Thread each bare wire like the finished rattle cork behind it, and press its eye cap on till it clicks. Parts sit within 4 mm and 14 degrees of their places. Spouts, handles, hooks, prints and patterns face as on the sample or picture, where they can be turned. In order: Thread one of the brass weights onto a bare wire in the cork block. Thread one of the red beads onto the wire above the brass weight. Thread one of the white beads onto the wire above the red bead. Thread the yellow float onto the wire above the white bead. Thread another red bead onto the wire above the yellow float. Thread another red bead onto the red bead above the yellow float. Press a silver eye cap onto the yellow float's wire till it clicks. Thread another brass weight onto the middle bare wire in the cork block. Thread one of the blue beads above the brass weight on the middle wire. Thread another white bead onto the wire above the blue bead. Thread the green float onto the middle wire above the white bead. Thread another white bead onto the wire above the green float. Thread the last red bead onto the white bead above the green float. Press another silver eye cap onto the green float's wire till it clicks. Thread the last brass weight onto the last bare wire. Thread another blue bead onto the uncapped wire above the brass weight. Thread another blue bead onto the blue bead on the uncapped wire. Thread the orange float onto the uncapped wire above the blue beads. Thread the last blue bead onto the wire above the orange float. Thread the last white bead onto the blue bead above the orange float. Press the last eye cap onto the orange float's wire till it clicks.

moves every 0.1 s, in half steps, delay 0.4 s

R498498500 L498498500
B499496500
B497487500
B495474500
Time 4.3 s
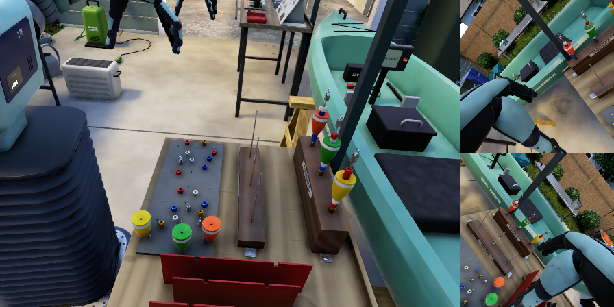C539 R468547370500600500599500514080t513490603i518589604m503590605e413519301 L479561467500600500401500486081t513510603i518411604m503410605e418539525

R496498486 B492462500
L497492480 B490453500
B488445500
B487441500
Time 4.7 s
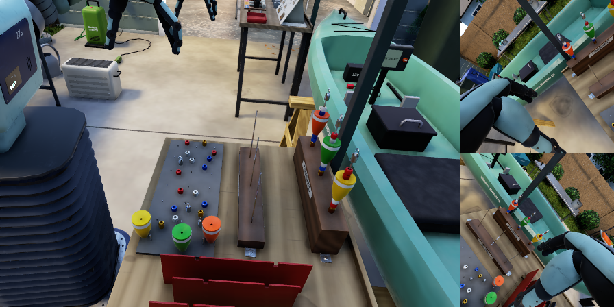C539 R468547368500600499599500514080t513490603i518589604m503590605e412519298 L479561465500600499401500486081t513510603i518411604m503410605e418539522

B487441500
B488443499
B489448499
B491456500
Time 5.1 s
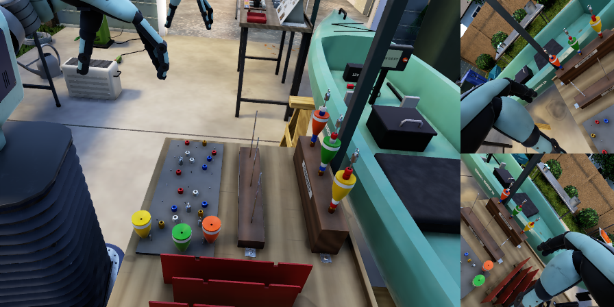C539 R466547343500600500599500514080t513490603i518589604m503590605e411520277 L477560440500600500401500486081t513510603i518411604m503410605e417539501

R497496507 B493466500
B495477500
hold
hold
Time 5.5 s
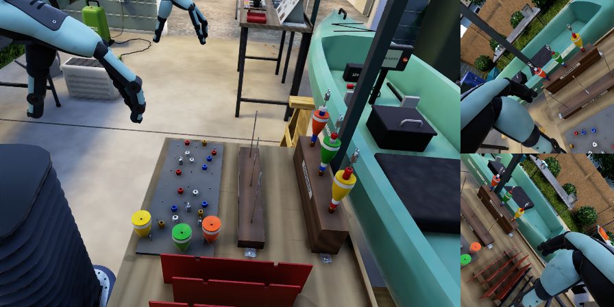C539 R464548318500600501599500514080t513490603i518589604m503590605e409519252 L475560415500600500401500486081t513510603i518411604m503410605e415539476

hold
hold
hold
hold
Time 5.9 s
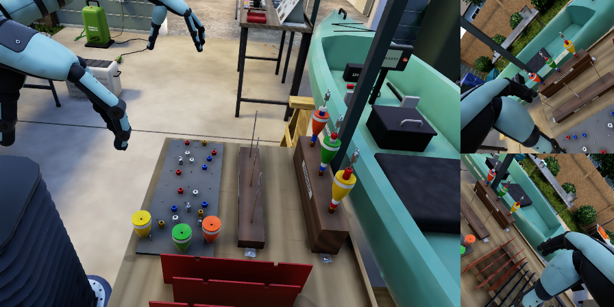C539 R463547309500600501599500514080t513490603i518589604m503590605e409519242 L475560406500600501401500486081t513510603i518411604m503410605e414540466

hold
hold
hold
hold
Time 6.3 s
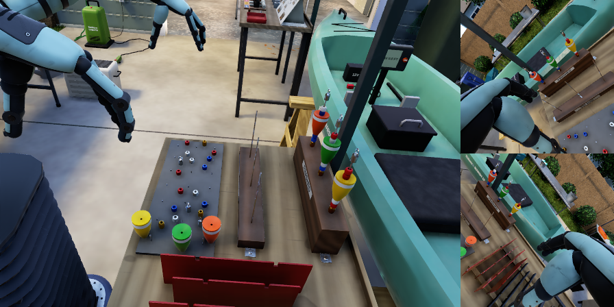C539 R464547311500600500599500514080t513490603i518589604m503590605e408520242 L475561408500600500401500486081t513510603i518411604m503410605e414539466

Li499500500m500504500
Li498500500m500524497
Li496500500m501545480
Li496500500m501545466
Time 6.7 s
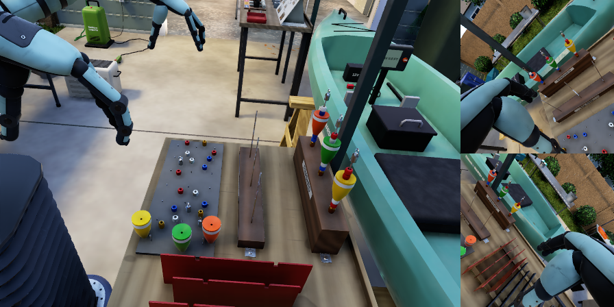C539 R463547311500600500599500514080t513490603i518589604m503590605e408519241 L475561408500600500401500486081t513510603i518411604m503410605e414539465

Lm501527462
Lm500509478
Lm501502490
Lm501501496
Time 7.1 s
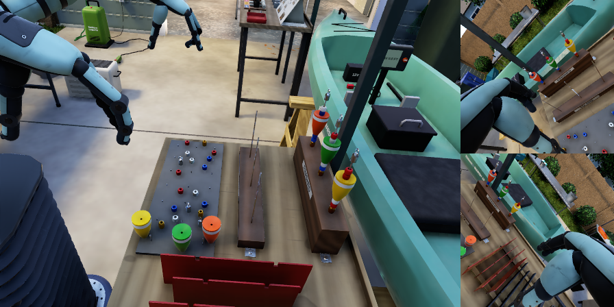C539 R463547311500600500599500514080t513490603i518589604m503590605e408519241 L475560408500600500401500486069t513510603i515411604m505446595e414539466

hold
L501504496
L514524488500498498500e523524489
L533552477499498494500e538558482
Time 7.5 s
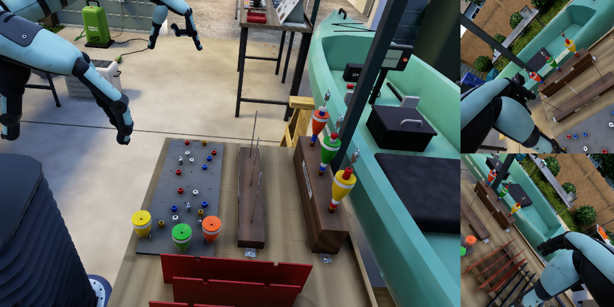C539 R464547311500600500599500514080t513490603i518589604m503590605e408519241 L475561408500600500401500486060t513511603i513412604m505463565e414539466

L547580463499496492500e550584471
L551608448495492491500e556616456
L546626439486488488500e545648449
L535640434480482487500e528674441
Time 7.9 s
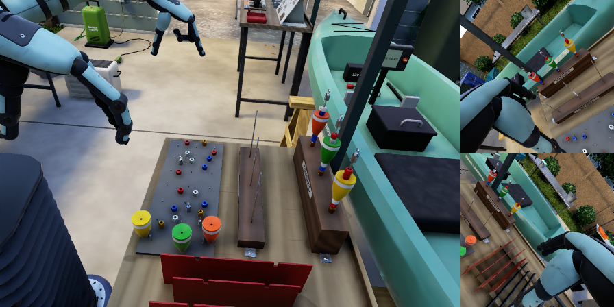C539 R463547311500600500599500514080t513490603i518589604m503590605e408519241 L478565406501600500401501485060t513511603i513412604m506464562e416542464

L521640436474476488500e502682431
L504634443472470488500e475680425
L490622457472464490500e455664424
L482606470473462496500e441640426
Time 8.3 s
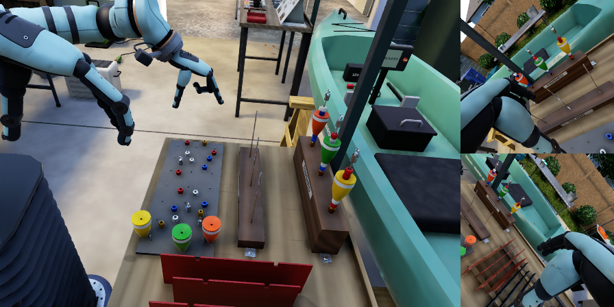C539 R464547311500600500599500514080t513490603i518589604m503590605e408519241 L488586396507600495402506480060t513511603i513412604m506464562e427566456

L477586483477464497500e440608434
L479562493486472498500e450572448
L486538498492482499500e467542466
L492514499498492500500
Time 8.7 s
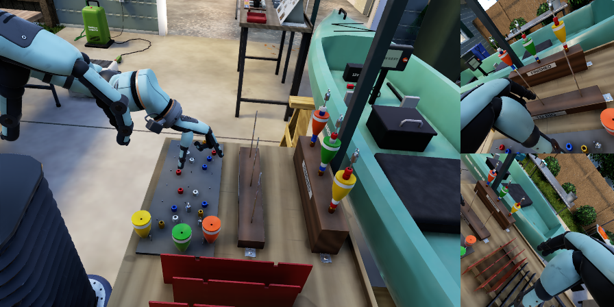C539 R463547311500600500599500514080t513490603i518589604m503590605e408519241 L490619382518595476411505454060t513511603i513412604m506464562e423604440

L496502501500498500500
hold
L498496502
hold
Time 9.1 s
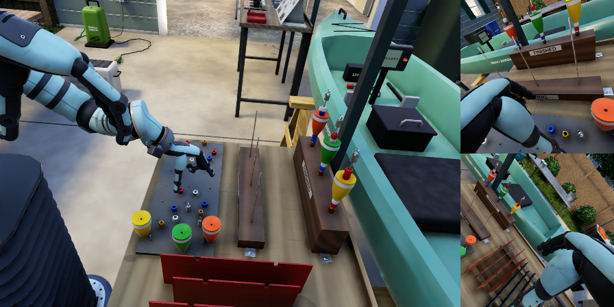C539 R463547311500600500599500514080t513490603i518589604m503590605e408519241 L487630380523593470421500439060t513511603i513412604m506464562e412621429

hold
hold
L496494503
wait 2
L496498501i500501500
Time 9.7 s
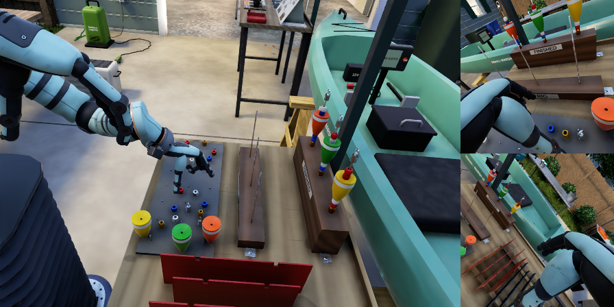C539 R463547311500600500599500514080t513490603i518589604m503590605e408519241 L487631380523593471421500438060t513511603i513412604m506464562e412622428

L496514503t500494501i500506501
L496532503t500489501i500511501
L496550503t500488501i500510500
L496560503t500487500e486506518
L498558502t500488500i500507499e492504515
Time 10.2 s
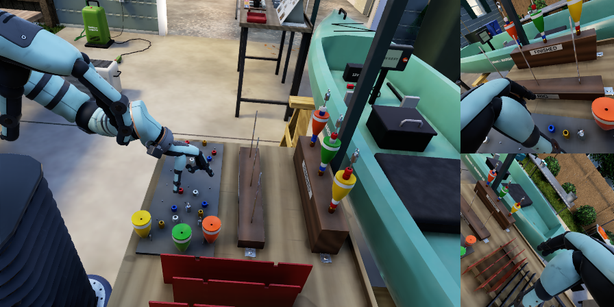C539 R464547311500600500599500514080t513490603i518589604m503590605e408519241 L487631380523593471421500438060t513511603i513413605m506464562e412622428

L500544500t500488500i500510500e495504507
L500522500t500496500i500504500e498502502
L498504500t501484498i501515498m500500498
Lt500499500i500503500m499500500
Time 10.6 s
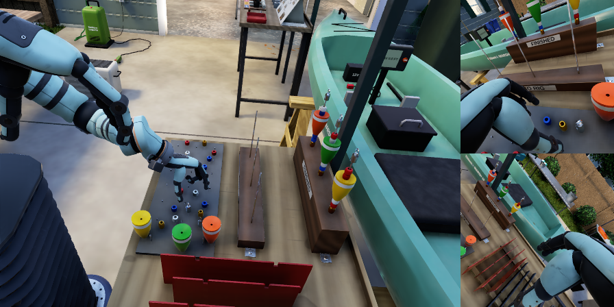C539 R464547311500600500599500514080t513490603i518589604m503590605e408519241 L486642380523593471421500438040t513498605i513426606m506464562e409624431

Lt500499500i500503500
L500498500t499501500i499500500m500500501
L509510495t499496500i499505500
L518520487t500496500
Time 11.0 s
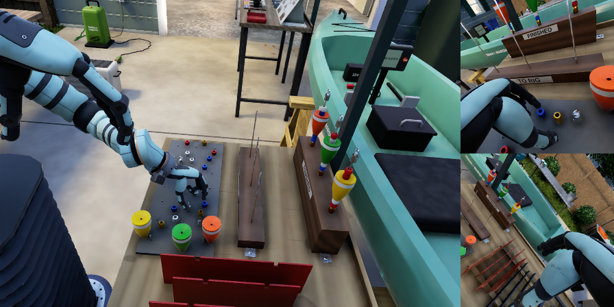C539 R464547311500600500599500514080t513490603i518589604m503590605e408520241 L487648380523593471421500438027t513488605i513433606m506464562e408624432

L516522488t500496500i500505500
L511520490t500496500i500505500
L505512495t500496500i500505500
L500506500t500496500i500505500
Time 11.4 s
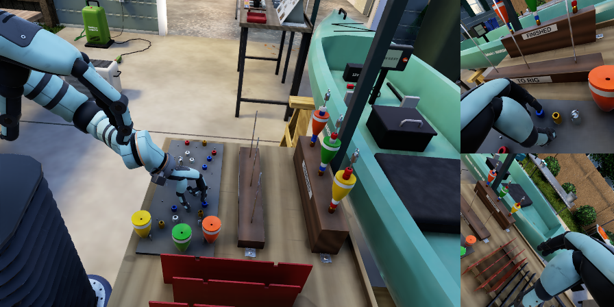C539 R463547311500600500599500514080t513490603i518589604m503590605e408520241 L488649379523593471421500438019t513483604i513440605m505464562e408624431

L498502500t500496500i501506500
Lt500496500i501506500
Lt500496500i501506500
L498496502t500499500i500502499
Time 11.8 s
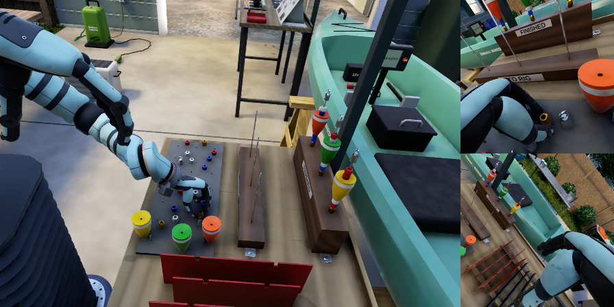C539 R464547310500600500599500514080t513490603i518589604m503590605e408520241 L491654377523593471421500438011t513478604i513446605m505464562e410623429

Lt501495499i501505498m500500499
Lt501491497i501509496m500500497
Lt501489496i502510496
Lm500500497
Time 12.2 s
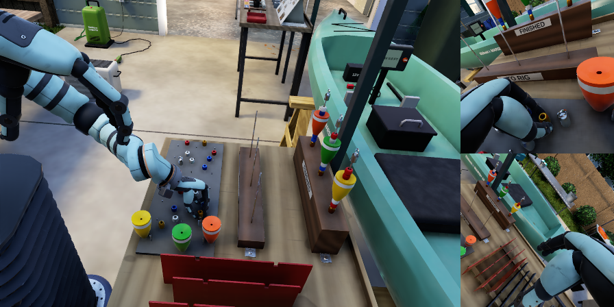C539 R463547311500600500599500514080t513490603i518589604m503590605e408520241 L491655377523593471421500439005t513475605i513451606m505464562e410623429

Lt501489497i502510497m500500497
L498490500
L500480500i501511496m500500497
L504462501e514488500
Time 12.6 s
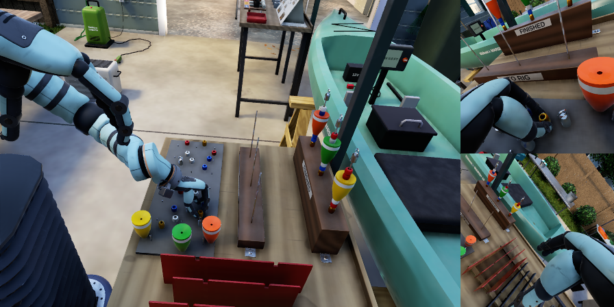C539 R464547311500600500599500514080t513490603i518589604m503590605e408520241 L491655377523593470421500439004t513474604i514453605m505463560e410623429

L510446499500502500500e520480499
L522428497500506500500m500500498e529472494
L536412495500508500500e541462490
L544408496500508500500e549454487
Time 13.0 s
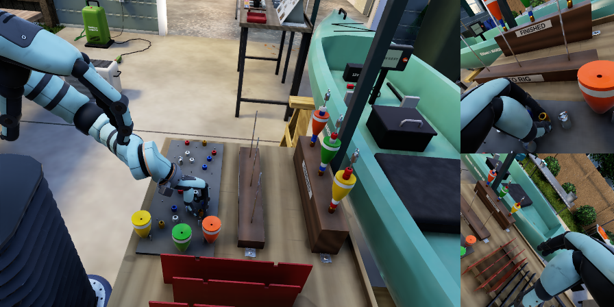C539 R464547311500600500599500514080t513490603i518589604m503590605e408520241 L491653377523593471421500438003t512474604i514452606m506463557e410623429

L550406493500510500500t502489497m500499498e550446485
L553408492500510498500e550438481
L555410492500510498500e548432479
L557414492500510500500e545426477
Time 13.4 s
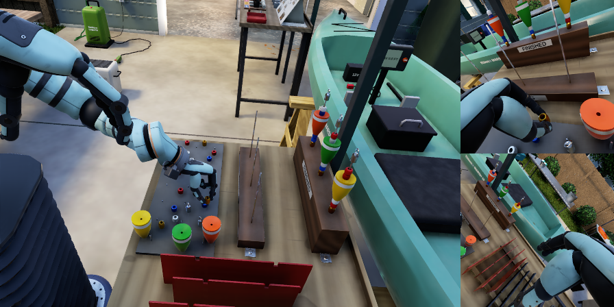C539 R463547311500600500599500514080t513490603i518589604m503590605e408519241 L495641376522593470419500441003t512474604i513453605m506463555e417617427

L557420492500508500500
L550436495500506498500
L538456497500506498500
L520476499
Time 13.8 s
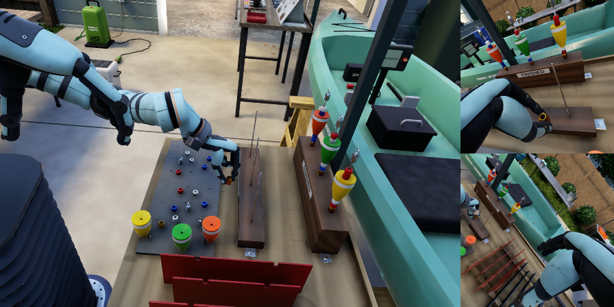C539 R464547311500600500599500514080t513490603i518589604m503590605e408519241 L509619374519593468415500448004t513474604i513453605m506462553e428604423

hold
hold
hold
hold
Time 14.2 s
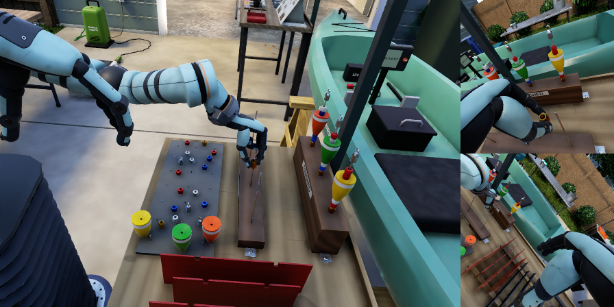C539 R464547310500600500599500514080t513490603i518589604m503590605e408519241 L520605372517593467412500453004t513474604i513453605m506462553e435590418

hold
hold
hold
L507502491
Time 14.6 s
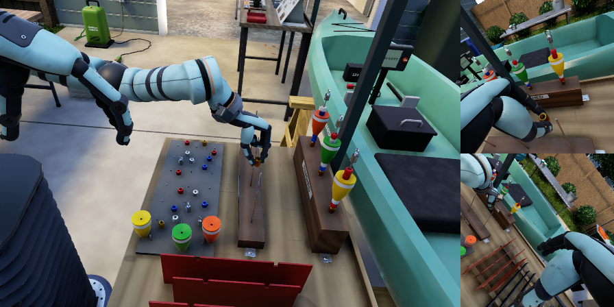C539 R463547311500600500599500514080t513490603i518589604m503590605e408519241 L521604372517593467412500453004t513474604i513453605m506462553e435589418

L514506482
L508506487
L501504496
L498508500
L496514503
L496524503
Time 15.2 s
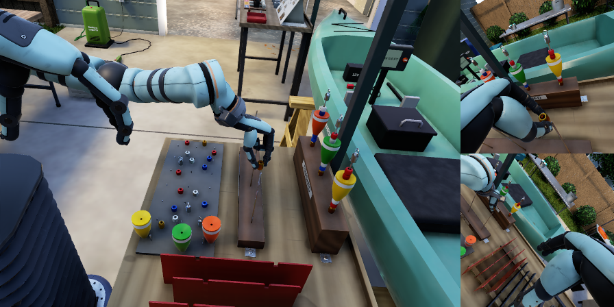C539 R463547311500600500599500514080t513490603i518589604m503590605e408519241 L523606370517593467412500453004t513474604i513453605m506462553e436587415

L496536503
L496556503
L498572500
L498580500
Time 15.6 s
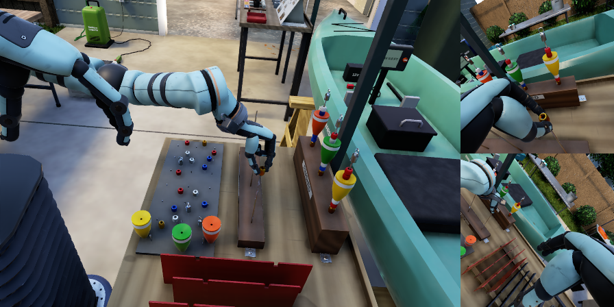C539 R463547311500600500599500514080t513490603i518589604m503590605e408519241 L523608369517593467412500453004t513474604i513453605m506462553e436588414

L496582503
L496584503
L496582503e493516491
L496566501
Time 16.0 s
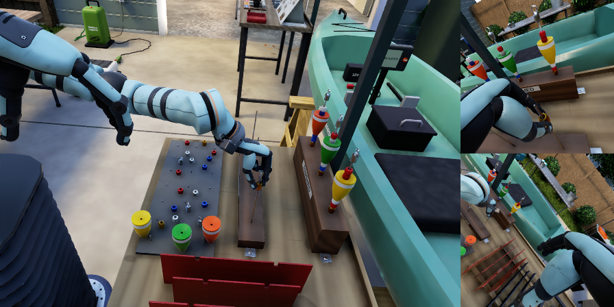C539 R464547310500600500599500514080t513490603i518589604m503590605e408519241 L524621369517593467412500453004t513474604i514453605m506462553e434593414

L496550503
L496532503
L496518503
L496506503
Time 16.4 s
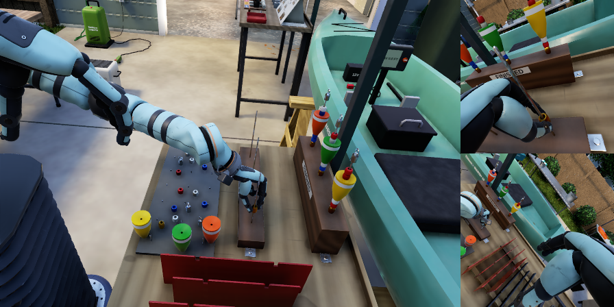C539 R464547311500600500599500514080t513490603i518589604m503590605e408519241 L523640369517593467412500453004t513474604i514453605m506462553e431599412

hold
Lt502489497i502509497
L498498500
L498498500
